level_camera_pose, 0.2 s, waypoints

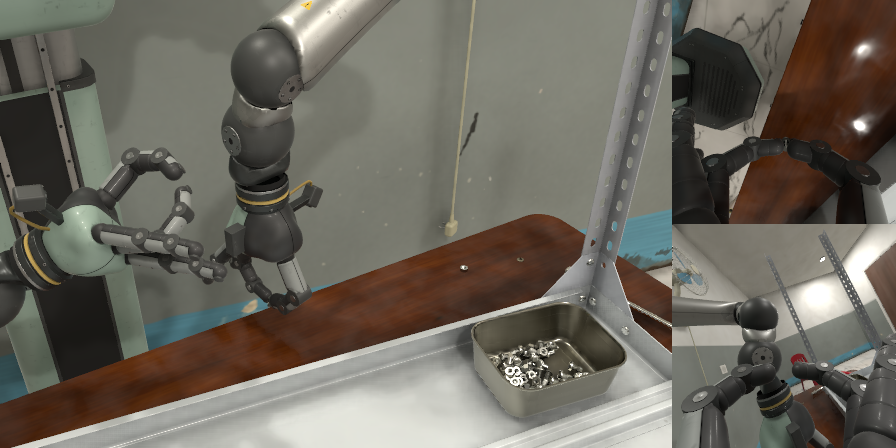R -148 328 591, 87 -43 22, 38 32 -87, 15, tips 0 -17 129, 23 101 131, 0 15 130, -23 101 131. L -82 544 665, 0 100 0, 73 0 -68, 2, tips 0 12 129, 23 -93 137, 0 -8 130, -23 -93 137. Camera 1313, 0 54 84, 100 0 0
R463582398587457522538532413015t500500500i500500500m500500500r500500500 L479636416500600500573500432002t500500500i500500500m500500500r500500500

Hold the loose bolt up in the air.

Ri500503498m500501500r500503498 L479630416497600502576503435000t500499499i500502501m500503498r500502501
